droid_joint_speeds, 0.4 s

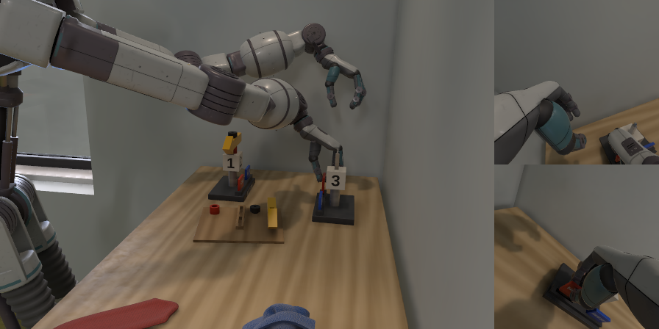R joints 77 -6 -86 48 31 -84 80, 825 149 90, -7 -17 -98, 92 -38 1, 3, tips 21 46 153, 34 69 155, 8 70 154. L joints 72 25 -26 53 66 -77 -10, 915 254 309, -14 -34 -93, -92 38 0, 41, tips 21 -28 153, 30 -88 154, 6 -89 154. Torso joints 558. Base. Camera 337 -1180 549, 17 94 -29, 98 -18 0

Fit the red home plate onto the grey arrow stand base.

[0.00, -0.16, -0.07, -0.27, -0.04, -0.03, -0.10, 1.00, 0.000, 0.000, 0.000, 0.000, 0.000, 0.000, 0.000, 0.000, 0.000, 0.00, 0.00, 0.00, 0.01, 0.00, 0.00, 0.01, 0.66, 0.000, 0.000, 0.000, 0.000, 0.000, 0.000, 0.000, 0.000, 0.000, 0.000, 0.000, 0.000, 0.000]
